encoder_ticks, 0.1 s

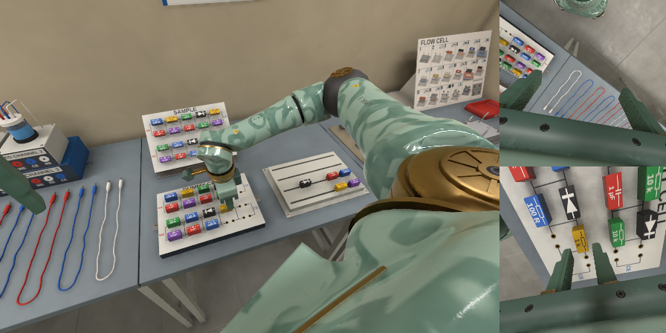R joints 82 51 -106 107 -130 86 -30, 403 -265 70, -3 -6 -100, 90 -43 0, 28. L joints 139 25 -107 111 161 -98 106, 340 77 414, 0 0 -100, 0 100 0, 110. Torso joints 438. Base. Head -44 46. Camera 94 -55 596, 50 -48 -72, -69 -72 0
2984,2632,837,3269,569,3027,1709,28,3635,2337,831,3310,3876,930,3255,110,438,0,0,2048,1550,2571

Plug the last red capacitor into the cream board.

3006,2707,829,3313,572,3033,1671,28,3636,2337,831,3310,3877,931,3255,110,438,0,0,2048,1551,2571
